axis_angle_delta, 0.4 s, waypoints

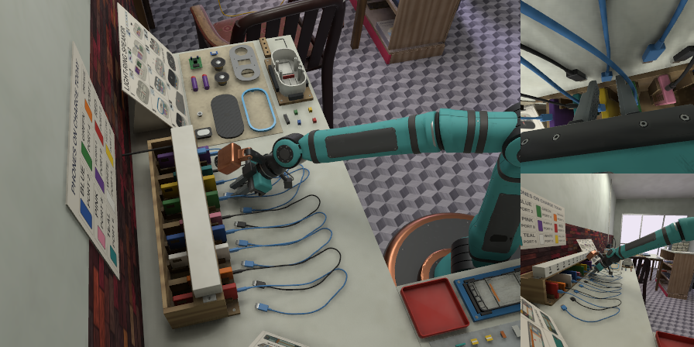R 690 -408 876, 69 -20 -69, 27 96 0, 26. Camera 889 310 1964, -21 -55 -81, -92 39 -3

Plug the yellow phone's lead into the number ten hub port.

position: 0.9 -0.2 -0.9; rotation: 0.12 0.09 -0.99 0.5
